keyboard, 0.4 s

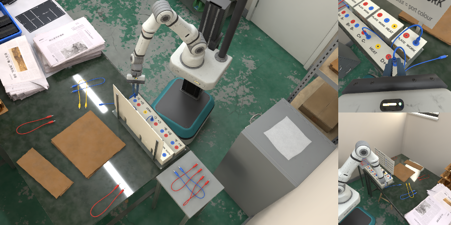R -30 1770 1122, -1 77 -64, -100 0 1, 11. Base. Camera 1888, 9 87 49, 99 -10 0

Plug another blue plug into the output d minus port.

> f11 q1 x11
